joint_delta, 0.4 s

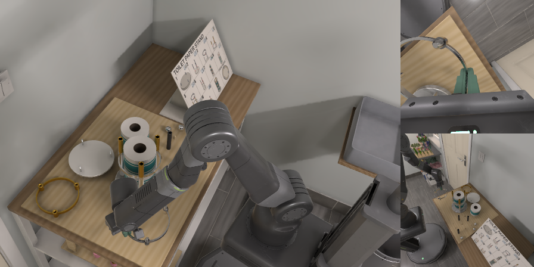R joints -46 46 97 0 37 67, 426 280 890, 1 0 -100, 36 93 0, 2. Torso joints 515. Base. Camera 39 702 2066, 27 -58 -76, -83 -54 11

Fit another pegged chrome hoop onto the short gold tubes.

R524392470500639473498 B500500500
